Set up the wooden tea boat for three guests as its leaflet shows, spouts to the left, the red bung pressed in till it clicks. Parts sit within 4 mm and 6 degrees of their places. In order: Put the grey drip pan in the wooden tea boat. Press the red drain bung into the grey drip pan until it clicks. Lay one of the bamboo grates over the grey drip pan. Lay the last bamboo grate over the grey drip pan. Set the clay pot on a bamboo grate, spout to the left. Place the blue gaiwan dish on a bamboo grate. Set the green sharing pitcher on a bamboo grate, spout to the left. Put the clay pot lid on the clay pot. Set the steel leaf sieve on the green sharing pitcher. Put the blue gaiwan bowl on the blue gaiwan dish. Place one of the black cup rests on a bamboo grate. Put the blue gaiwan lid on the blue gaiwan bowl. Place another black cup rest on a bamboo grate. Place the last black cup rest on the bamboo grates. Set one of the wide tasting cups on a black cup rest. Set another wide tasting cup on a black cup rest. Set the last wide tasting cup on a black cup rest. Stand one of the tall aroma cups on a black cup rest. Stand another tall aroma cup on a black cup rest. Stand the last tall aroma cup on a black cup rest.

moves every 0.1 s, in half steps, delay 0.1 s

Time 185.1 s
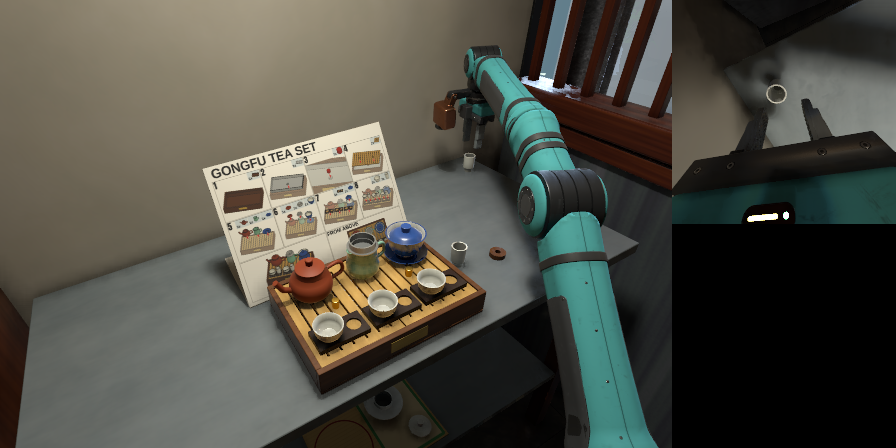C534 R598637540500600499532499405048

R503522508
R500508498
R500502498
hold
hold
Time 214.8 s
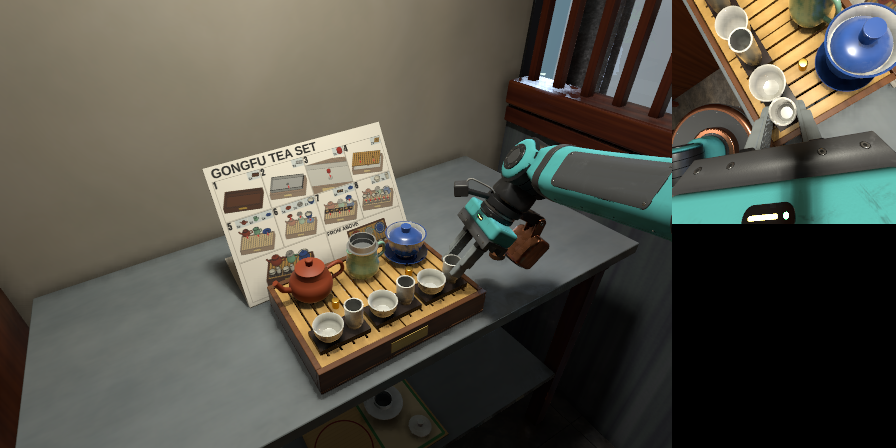C534 R549637401446584492486500599032

R500500498
hold
hold
R500500498500500500512
hold
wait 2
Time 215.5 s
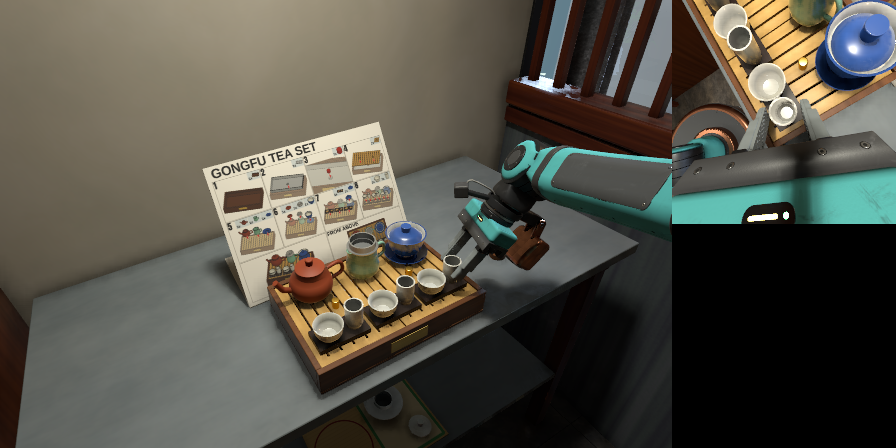C534 R549637401446584492486500599044

R500492498
R500482498
R497460494500500498500
R492432485502500496500
R478406462503500488519
R461396432504500476500
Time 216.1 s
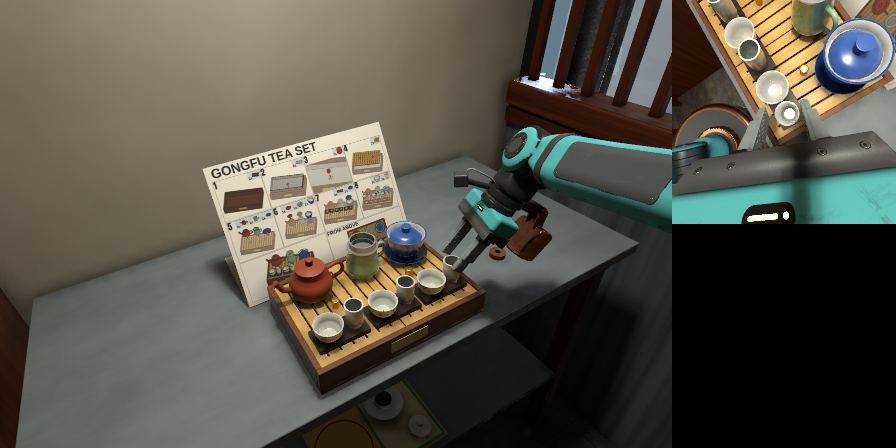C534 R549629399447585493486500599044

R447396409505500467539
R440406399505500465500
R440416399505500465523
R442428405505498467500
R444440407505498469500
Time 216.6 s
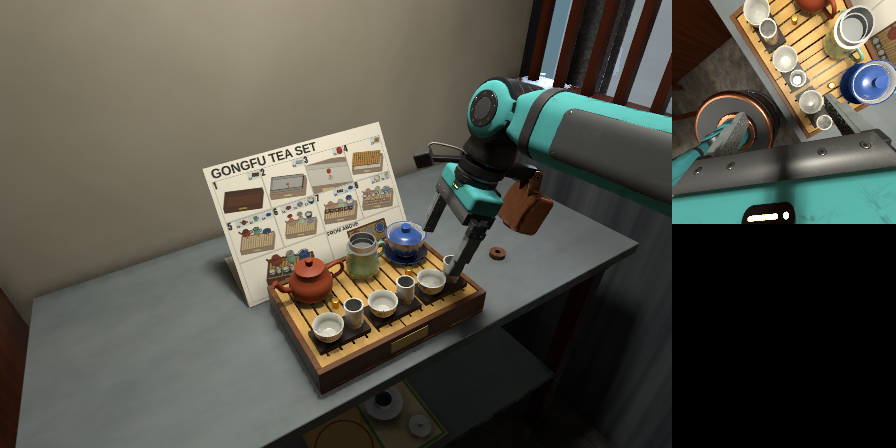C534 R537608380470595496486500599107

R447450409503498470503
R447466409503500470500
R447482411503500470500
R456494426504500476500
R471498449500498484500
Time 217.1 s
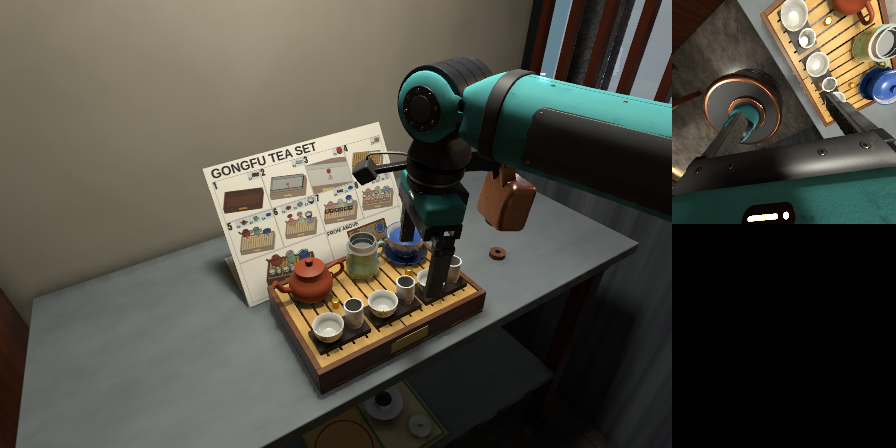C534 R524600360494600500486499599110

R485500473499498492500
R495500488
hold
hold
hold
hold
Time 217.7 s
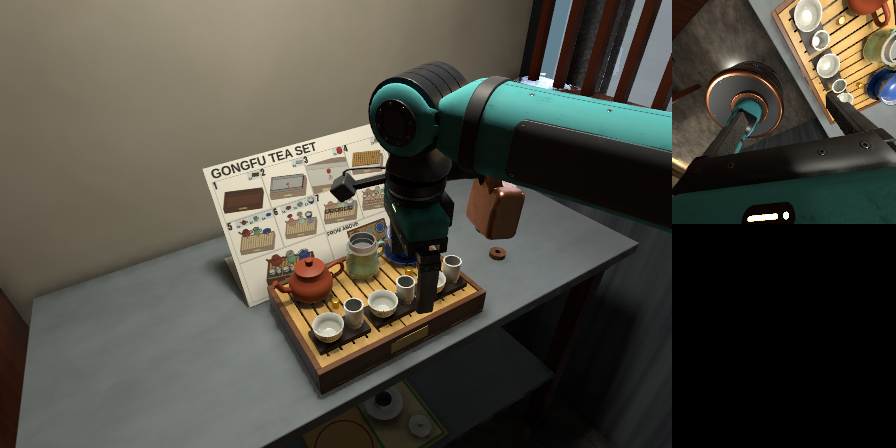C534 R522600355500600500485500599110

hold
R502500500
hold
hold
hold
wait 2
